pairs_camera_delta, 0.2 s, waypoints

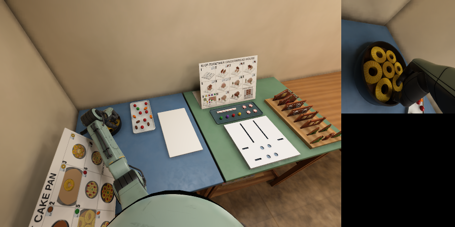R -335 67 936, 33 53 78, -38 -69 62, 10, tips 19 37 149, 20 79 150, 8 53 78, -13 51 70. Base. Camera 766, 0 -67 -74

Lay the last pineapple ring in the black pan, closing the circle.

position x=+1 y=-8 z=-8 rotation rx=+0.0 ry=+0.0 rz=+0.4 grip=-1 thumb thumb_x=+0 thumb_y=-1 thumb_z=+0 index index_x=+0 index_y=-1 index_z=+0 middle middle_x=+0 middle_y=-1 middle_z=+2 ring ring_x=+0 ring_y=-1 ring_z=+2 | base forward=+0 left=+0 turn_left=+0.0
